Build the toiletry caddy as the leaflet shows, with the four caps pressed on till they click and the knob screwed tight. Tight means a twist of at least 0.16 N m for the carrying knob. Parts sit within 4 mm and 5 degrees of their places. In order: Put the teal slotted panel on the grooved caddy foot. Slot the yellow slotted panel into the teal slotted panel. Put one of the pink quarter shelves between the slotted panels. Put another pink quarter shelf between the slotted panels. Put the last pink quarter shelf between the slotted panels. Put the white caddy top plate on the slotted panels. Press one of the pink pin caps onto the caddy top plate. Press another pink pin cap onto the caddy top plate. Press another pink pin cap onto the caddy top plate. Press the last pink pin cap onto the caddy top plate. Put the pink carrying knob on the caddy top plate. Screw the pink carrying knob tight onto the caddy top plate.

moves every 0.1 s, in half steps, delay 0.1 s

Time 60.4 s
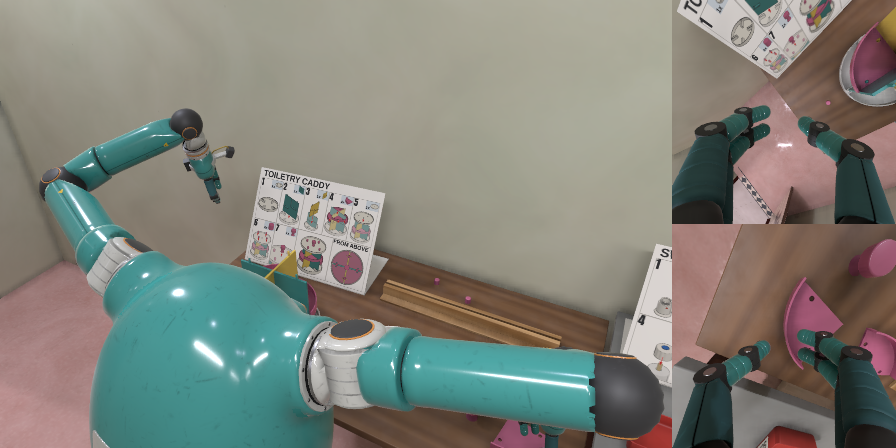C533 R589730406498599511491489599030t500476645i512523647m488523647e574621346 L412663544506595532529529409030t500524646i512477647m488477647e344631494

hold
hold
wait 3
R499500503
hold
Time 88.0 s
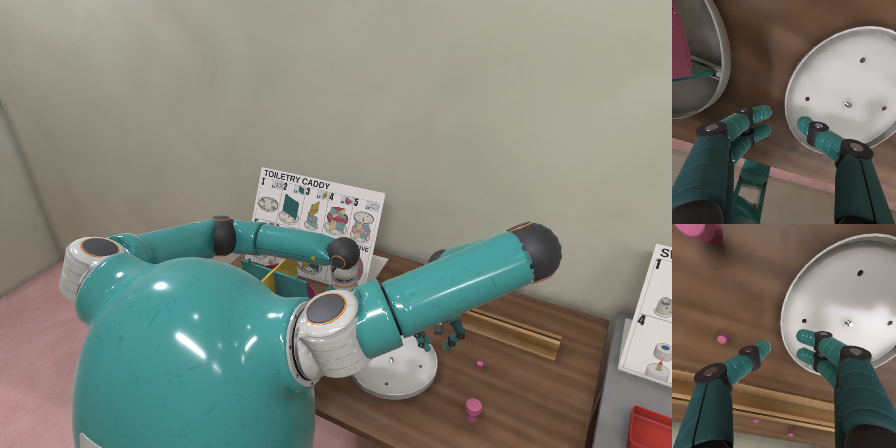C533 R550727467500600501402499518028t500476645i512522647m488522646e569619412 L496726476499600499598500482028t500523645i512478647m488478647e424667497

R502522499 L500526500
R500508500500500500500 L500522500
L500516500
L500508500
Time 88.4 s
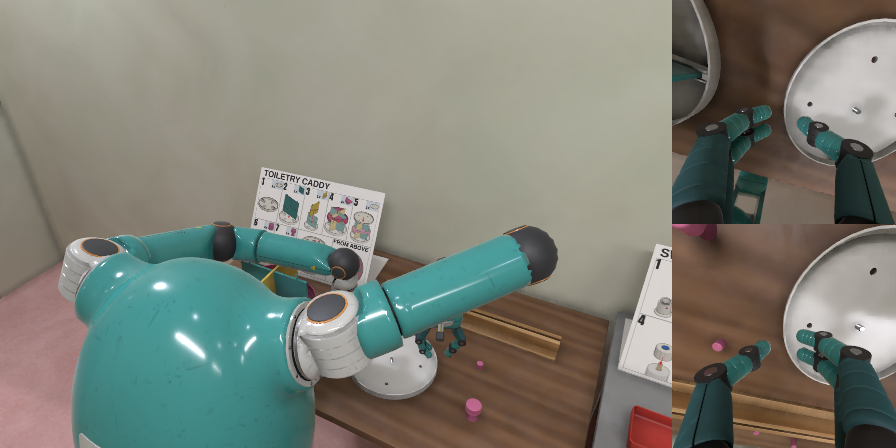C533 R551731467499600501402499518028t500476645i512522647m488522646e569622415 L497732476500600500598500481028t500523645i512478647m488478647e424670496

hold
hold
hold
R500518500 L502524499
R500536500497500499500 L504548499499500503500t500496500i500504500m500504500
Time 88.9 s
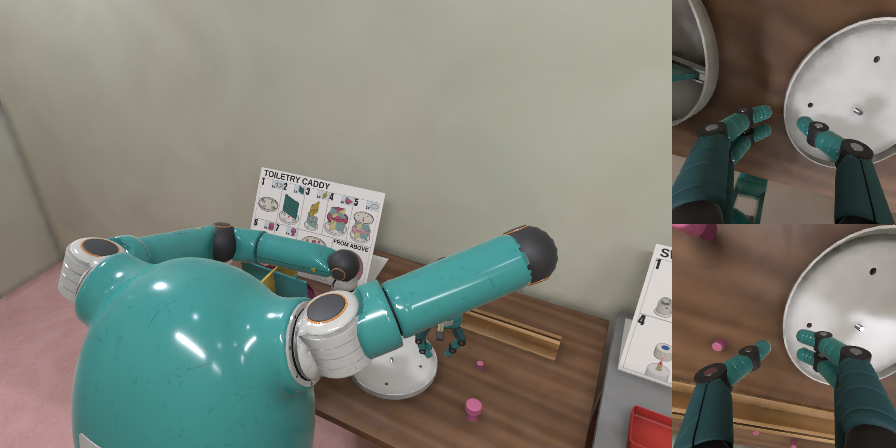C533 R551731467499600501402499518028t500476645i512522647m488522646e569622415 L497733476500600500598500481028t500523645i512478647m488478647e424670496

R500540500 L502552499t500495500i500505500m500505500
R501534502t500504500i500496500m500497500 L502536499t500497499i500502499m500502499
R500528500t500505500i500495500m500496500 L500520500t500488496i500509497m500510497
R499522498 Lt500495499i500503499m500504499
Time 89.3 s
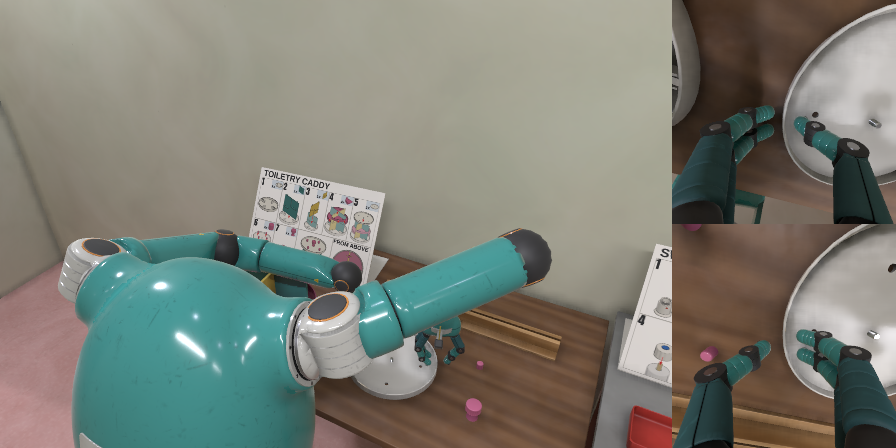C533 R551739467500600500402500518027t500477645i512521647m488522646e569627419 L497742476499600499598501481020t500519645i512482646m488481646e425674493

R500512500t500503499i500497499 L498502501t500488496i500509497m500509497
Rt500511496i500491497m500492498 Lt500484492i500514495m500513495
Rt500518492i500486495m500486495 Lt500506502i500497502m500496502
Rt500515494i500488496m500488496 Lt500509504m500493503
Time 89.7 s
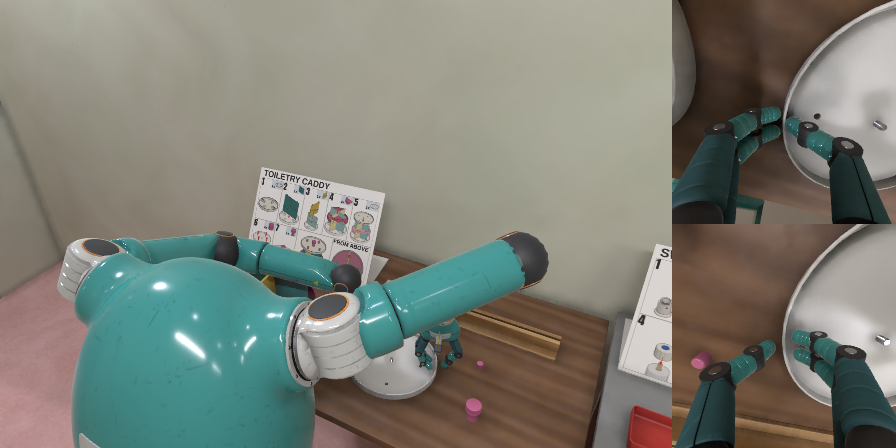C533 R551741467500600500402500518016t500483644i512515646m488517646e569629420 L497743476499600499598501481000t500508641i512490643m488491643e425675493

Rt500516492i500486494m500486494 Lt500498501i500501501m500500501
Rt500517491i500484493m500485493 Lt500483493i500513495m500513495
R500500500t500516491i500485493 Lt500474485i500521490m500521490
Rt500517491i500482492m500483493 Lt500478487m500517492
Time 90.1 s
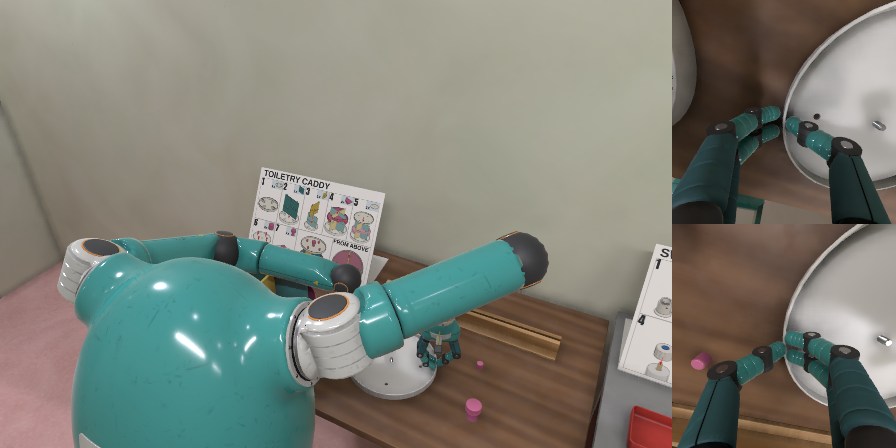C533 R551742467500600500402500518000t500494640i512509644m488510644e569629420 L497743476499600499598501481001t500509643i512490645m488490644e425675493

L500500500t500479487i500517492m500516493
hold
Rt500518490i500481491m500482492
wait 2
R502470499 L500466500
R502434499e501456476 L498432501
